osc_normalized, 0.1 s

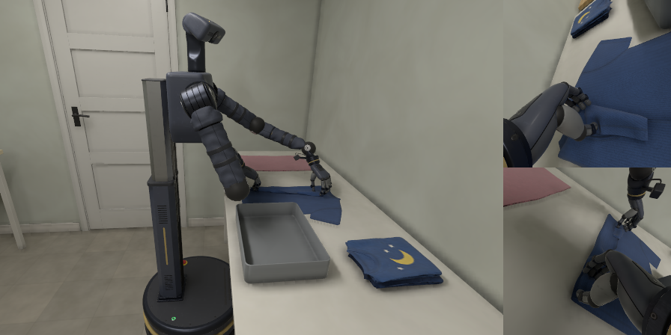R 290 77 25, -1 17 -99, 100 6 0, 37, tips 15 21 124, 21 73 125, 4 73 126, -12 73 121, -27 75 109. L 632 4 27, 0 0 -100, -48 88 0, 37, tips 15 -21 124, 21 -73 125, 4 -72 125, -13 -73 122, -27 -75 110. Base. Camera 135 -1159 592, 12 93 -35, 99 -12 4

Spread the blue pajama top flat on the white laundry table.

[-0.002, -0.008, 0.008, 0.000, 0.000, 0.000, 0.24, 0.000, 0.000, 0.000, 0.000, 0.000, 0.000, 0.000, 0.000, 0.000, 0.000, 0.000, 0.000, 0.000, 0.000, 0.000, -0.003, -0.010, 0.008, 0.000, 0.000, 0.000, 0.24, 0.000, 0.000, 0.000, 0.000, 0.000, 0.000, 0.000, 0.000, 0.000, 0.000, 0.000, 0.000, 0.000, 0.000, 0.000, 0.000, 0.000, 0.000]
